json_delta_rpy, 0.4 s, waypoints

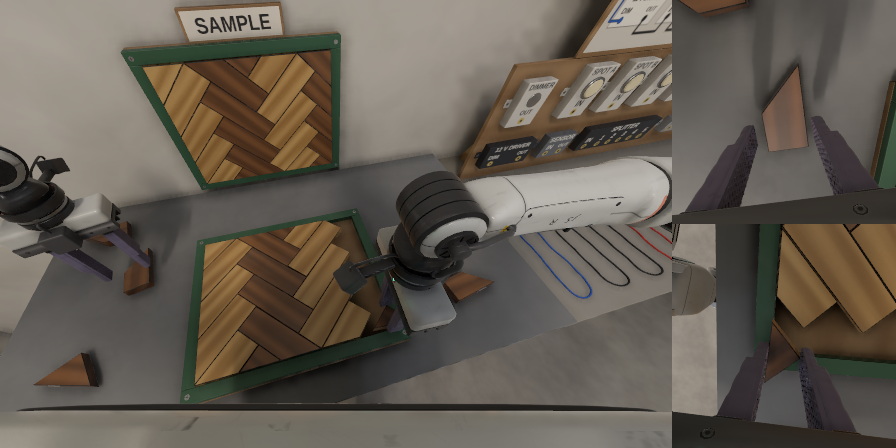R 285 -95 76, -1 -1 -100, 98 20 -1, 33. L 385 434 55, 0 0 -100, 46 -89 0, 59. Base. Head 0 52. Camera 146 1 498, 62 0 -78, 0 -100 0

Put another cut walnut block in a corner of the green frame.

{"right": {"position": {"x": -3.5, "y": 20.4, "z": -5.7}, "rotation": {"roll": 0.4, "pitch": 0.0, "yaw": 3.1}, "grip": 0.01}, "left": {"position": {"x": -0.1, "y": -0.3, "z": 0.3}, "rotation": {"roll": -0.1, "pitch": 0.0, "yaw": 0.0}}, "head": {"pan": -0.1, "tilt": 0.0}}
